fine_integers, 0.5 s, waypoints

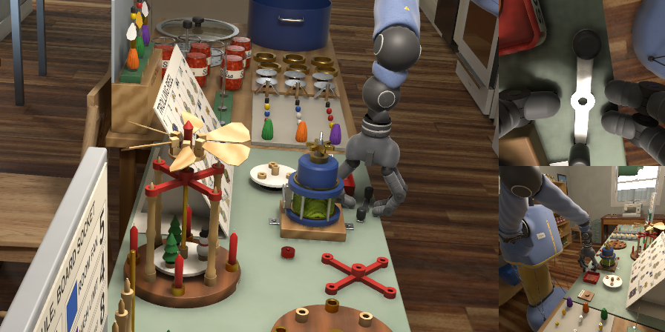R 552 -7 4, 1 0 -100, -99 15 -1, 37, tips 0 -30 159, 15 29 160, -15 29 161. Base. Camera 643 1600 807, 9 -91 -41, -99 -13 7
55200,-653,400,-20375,23816,-66,3674,0,-3037,15904,1517,2872,16033,-1517,2901,16064,0,0,0

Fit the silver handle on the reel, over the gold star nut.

55207,-627,416,-20369,23811,-59,1933,0,-2291,15908,1517,1864,16031,-1517,1741,16063,0,-2,0
